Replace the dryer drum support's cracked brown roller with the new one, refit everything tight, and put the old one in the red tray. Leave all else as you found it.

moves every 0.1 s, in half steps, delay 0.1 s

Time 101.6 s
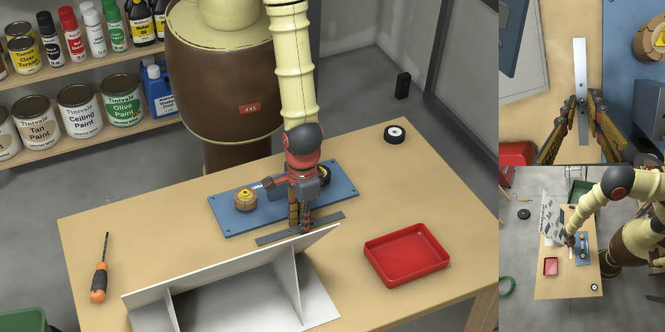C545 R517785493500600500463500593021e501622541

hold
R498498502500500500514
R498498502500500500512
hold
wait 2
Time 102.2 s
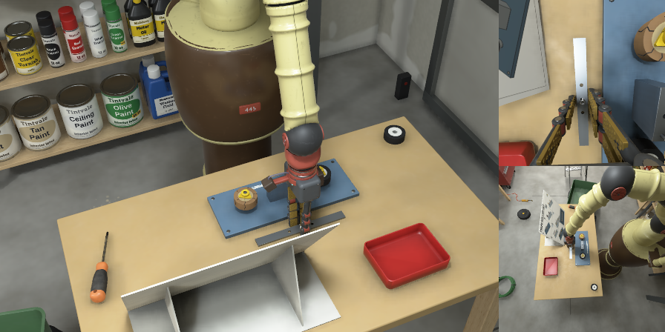C545 R517785493500600500463500593029e501622541

hold
hold
hold
R498488502
R498474502
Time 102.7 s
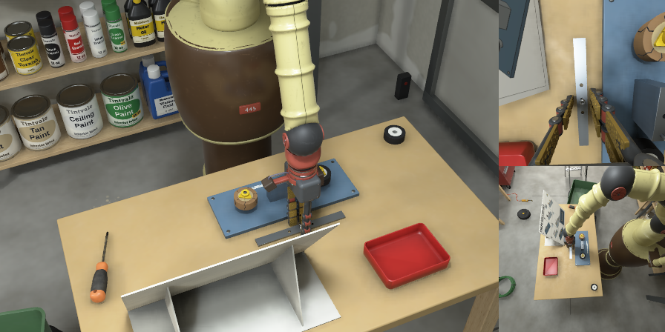C545 R517785493500600500463500593033e501622541

R496452502
R490434504500500500510
R476426513
R461426519
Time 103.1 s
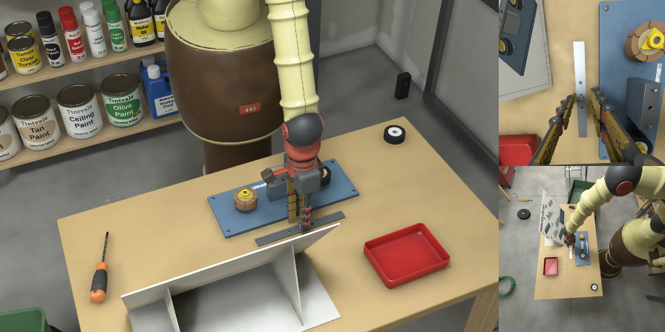C545 R516777494500600500463500593033e500616544

R439436532
R423446538
R413462545
R409476543
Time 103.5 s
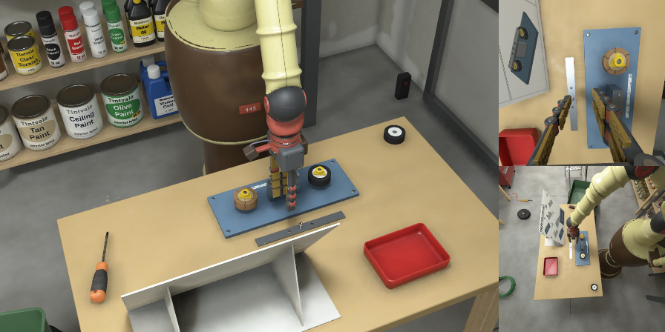C545 R505764499500600500463500593043e492604552

R411492545500498502500
R419502542
R439506532
R459504519
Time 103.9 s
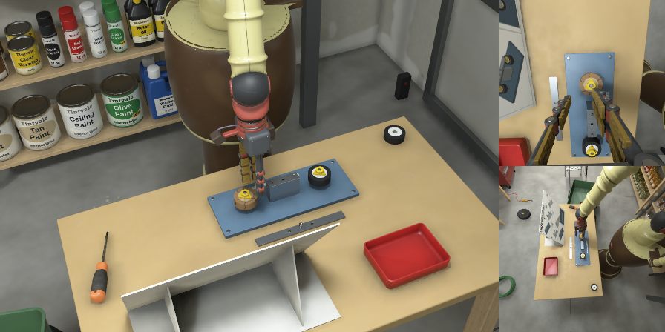C545 R488762508500600499463501593043e482599557

R480502511
R492500506
hold
hold
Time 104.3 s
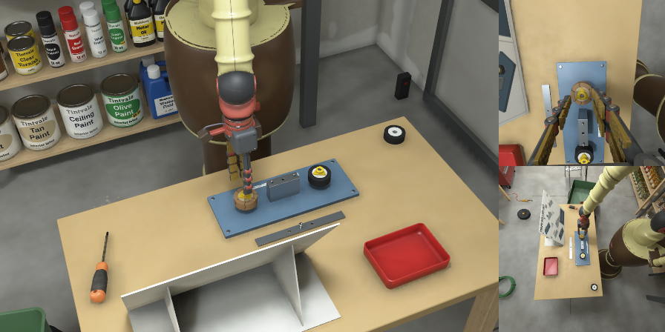C545 R483763510500600500463500593043e479599557

hold
R500502502500500500485
R500510502
R502522502
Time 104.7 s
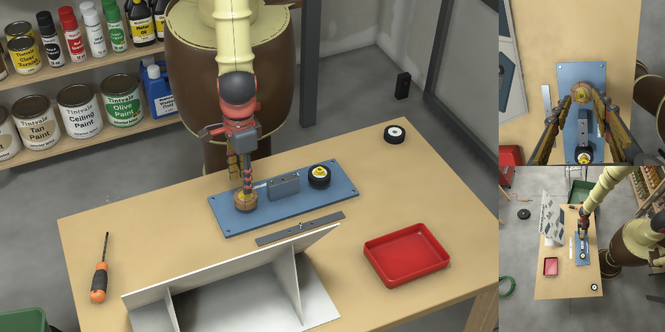C545 R483763510500600500463500593043e479599557

R502528502
R502526502
R500520502
R500510500
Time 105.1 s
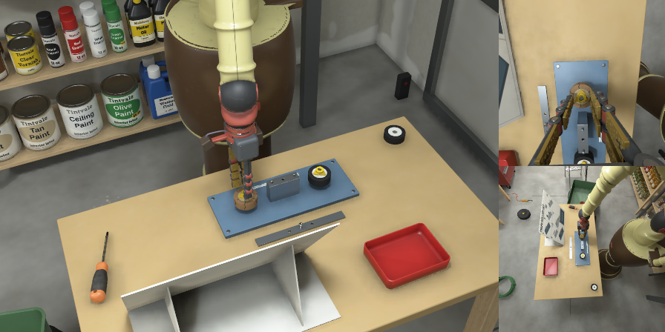C545 R483768510500600500463500593030e480603553

R500506502
hold
hold
hold
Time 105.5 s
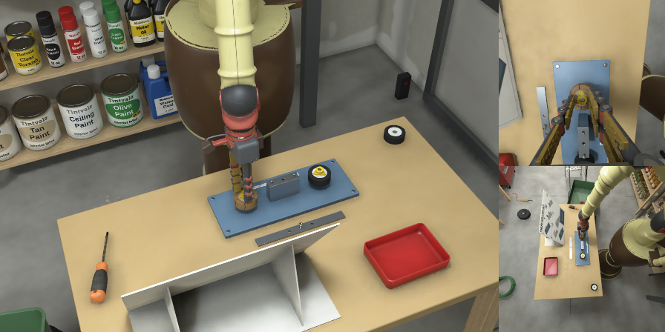C545 R483771510500600500463500593028e480605552

R498498502500500500471
hold
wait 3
R500496502
hold
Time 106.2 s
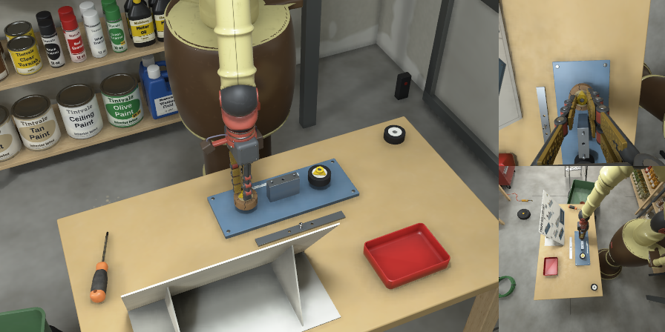C545 R483771510500600500463500593019e480605552

hold
hold
hold
hold
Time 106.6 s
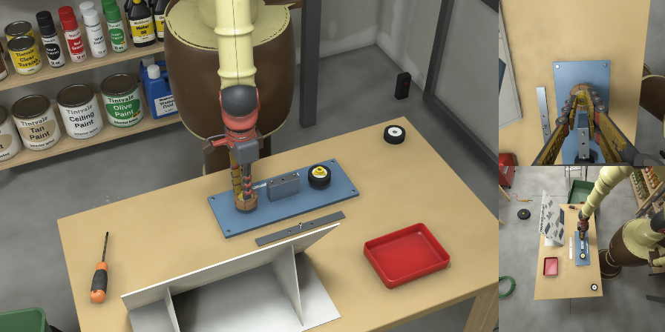C545 R483771510500600500462500593017e480605552

hold
R500492502
R500486502
R496474502
R490468500
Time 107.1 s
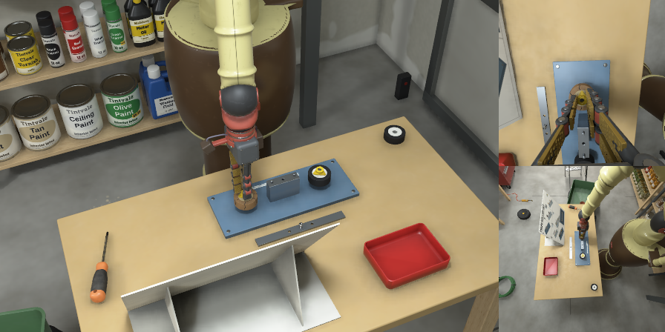C545 R483770510500600500463500593017e480604553

R470474491
R449486482
R437504478
R439518478
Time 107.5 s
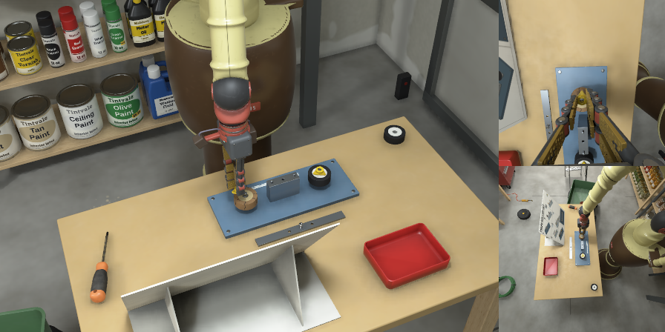C545 R478765508500600500463500593017e476602554

R458540487
R480558495
R496560502
R500548502
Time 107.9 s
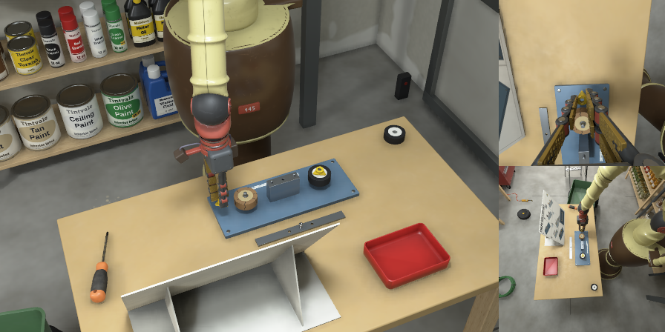C545 R469773504500600501463499593017e471608548

R502528502
R500514504
hold
R500498504
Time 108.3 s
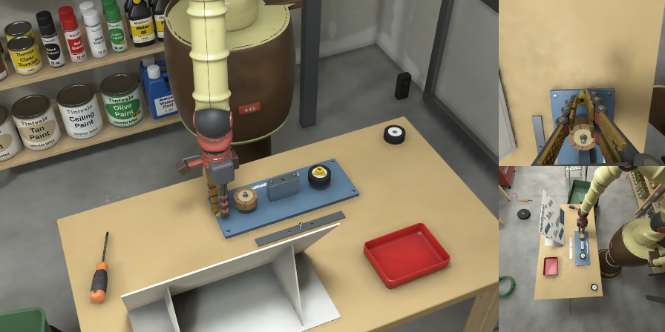C545 R469781504500600500463500593017e471614544

hold
hold
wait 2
R502498504
hold
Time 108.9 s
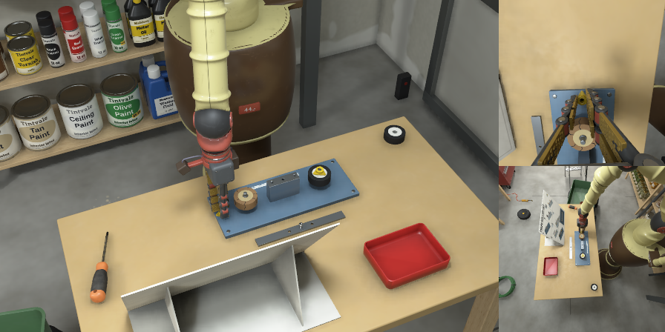C545 R469781504500600500463500593017e471614544

hold
R502498502
hold
hold
R500498502500500500516
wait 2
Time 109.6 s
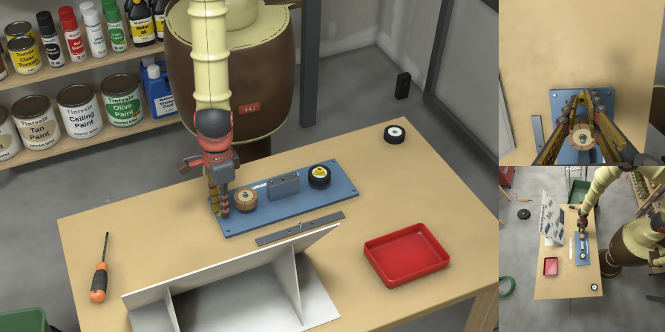C545 R470781505500600500463500593017e471614544

hold
hold
hold
hold
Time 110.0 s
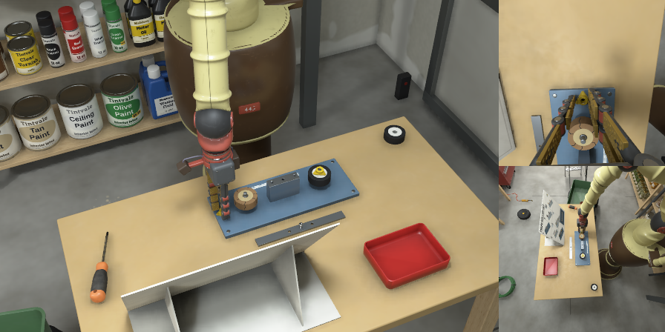C545 R470781504500600500463500593031e471614544

hold
hold
hold
R500486502
R500470502500500500540
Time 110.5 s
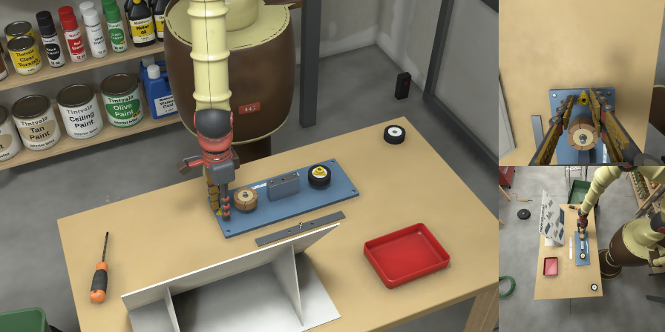C545 R470781504500600500463500593033e471614544

R502448502
R504432504
R518432507
R532444513
